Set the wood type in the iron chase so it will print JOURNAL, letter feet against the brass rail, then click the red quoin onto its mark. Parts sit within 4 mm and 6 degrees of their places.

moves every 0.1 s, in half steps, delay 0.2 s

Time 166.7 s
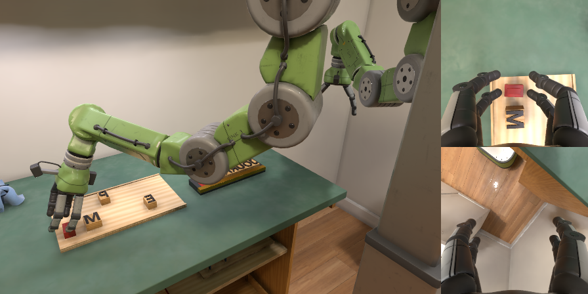C526 R603592526500600500407500537126t518426647i518574647m482574647r482426647e607554453 L403622403463591479451500587047t518532647i518468646m482469646r482531646e496566384

L501508498
hold
hold
Lt500497500i500502500m500502500r500498500
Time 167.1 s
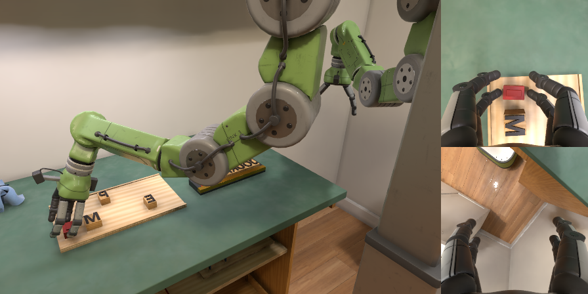C526 R603592526500600500407500537126t518426647i518574647m482574647r482426647e607554453 L403626404463591479451500587047t518532647i518468646m482469646r482531646e496567384

Lt500495500i500505500m500504500r500496500
hold
Lt500495500i500505500m500504500r500496500
Li500504500m500504500r500496500
Lt500497499i500504499r500496499
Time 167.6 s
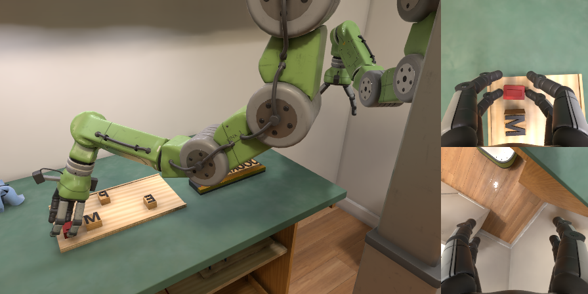C526 R603592526500600500407500537126t518426647i518574647m482574647r482426647e607554453 L403626403463590479451500587039t518527647i518472646m482472646r482528646e496567384

Lt500492497i500513496m500513496r500487496
Lt500486495i500521493m500522493r500478493
Li500519493m500523492r500478492
Lt500494498i500509497m500519494r500481494
